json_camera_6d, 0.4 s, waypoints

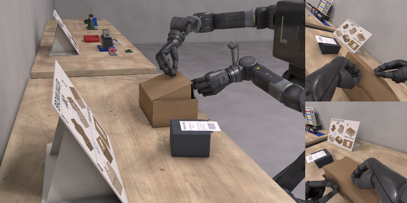R 75 -110 1446, 25 94 -21, -88 13 -45, 0, tips 15 42 124, 24 51 125, 6 51 125, -10 41 62, -21 40 55. L 141 -62 1424, -86 24 45, 38 -27 88, 0, tips 14 -41 124, 24 -50 125, 6 -50 124, -10 -41 60, -21 -40 55. Base. Camera 495, 1 -95 -31
{"right": {"position": [0.075, -0.110, 1.446], "rotation": [0.400, -0.304, -0.865, -0.881, 0.132, -0.454], "gripper": 0.000, "thumb": [0.015, 0.042, 0.124], "index": [0.024, 0.051, 0.125], "middle": [0.006, 0.051, 0.125], "ring": [-0.010, 0.041, 0.062], "little": [-0.021, 0.040, 0.055]}, "left": {"position": [0.141, -0.062, 1.424], "rotation": [-0.334, -0.931, -0.143, 0.381, -0.273, 0.884], "gripper": 0.000, "thumb": [0.014, -0.041, 0.124], "index": [0.024, -0.050, 0.125], "middle": [0.006, -0.050, 0.124], "ring": [-0.010, -0.041, 0.060], "little": [-0.021, -0.040, 0.055]}, "base": [0.000, 0.000, 0.000]}

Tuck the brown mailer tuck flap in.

{"right": {"position": [0.085, -0.082, 1.458], "rotation": [0.400, -0.301, -0.866, -0.881, 0.134, -0.453], "gripper": 0.000, "thumb": [0.017, 0.058, 0.118], "index": [0.022, 0.043, 0.123], "middle": [0.006, 0.042, 0.121], "ring": [-0.010, 0.041, 0.058], "little": [-0.021, 0.040, 0.053]}, "left": {"position": [0.186, -0.075, 1.376], "rotation": [-0.334, -0.932, -0.143, 0.380, -0.273, 0.884], "gripper": 0.013, "thumb": [0.014, -0.030, 0.124], "index": [0.025, -0.061, 0.126], "middle": [0.006, -0.061, 0.125], "ring": [-0.010, -0.042, 0.064], "little": [-0.021, -0.039, 0.058]}, "base": [0.000, 0.000, 0.000]}
